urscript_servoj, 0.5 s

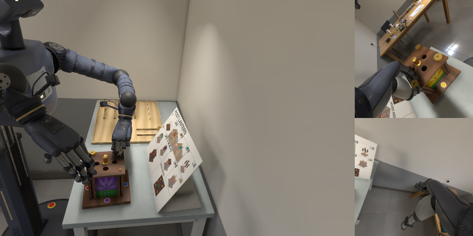R joints 94 95 -63 126 82 -90 45, 399 -420 418, 0 0 -100, 97 -26 0, 96, tips 15 -12 123, 21 106 124, 4 106 125, -13 107 122, -28 104 102. L joints 65 26 -78 105 81 -61 -20, 424 -42 171, 0 0 -100, 5 100 0, 16, tips 18 -31 124, 23 -61 124, 6 -63 124, -10 -40 59, -21 -40 53. Torso joints 765. Base. Camera 614 -836 817, 5 87 -50, 99 1 11
servoj([1.6467, 1.6582, -1.0936, 2.2069, 1.4312, -1.5646, 0.7790]) # right
rq_move(0) # right
set_thumb([0.015, -0.012, 0.123]) # right
set_index([0.021, 0.106, 0.124]) # right
set_middle([0.004, 0.106, 0.125]) # right
set_ring([-0.013, 0.107, 0.122]) # right
set_little([-0.028, 0.104, 0.102]) # right
servoj([1.1410, 0.4605, -1.3653, 1.8324, 1.4113, -1.0625, -0.3559]) # left
rq_move(213) # left
set_thumb([0.018, -0.031, 0.124]) # left
set_index([0.023, -0.061, 0.124]) # left
set_middle([0.006, -0.063, 0.124]) # left
set_ring([-0.010, -0.040, 0.059]) # left
set_little([-0.021, -0.040, 0.053]) # left
set_torso([0.765])
set_base([0.000, 0.000, 0.0000])

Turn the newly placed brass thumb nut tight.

servoj([1.6467, 1.6579, -1.0934, 2.2015, 1.4324, -1.5646, 0.7745]) # right
servoj([1.2322, 0.1924, -1.3849, 1.3791, 1.8638, -1.5545, -1.4783]) # left
rq_move(252) # left
set_thumb([0.014, -0.043, 0.120]) # left
set_index([0.022, -0.057, 0.123]) # left
set_middle([0.005, -0.058, 0.122]) # left
set_ring([-0.010, -0.041, 0.057]) # left
set_little([-0.021, -0.041, 0.052]) # left
set_torso([0.764])
set_base([0.000, 0.000, -0.0002])
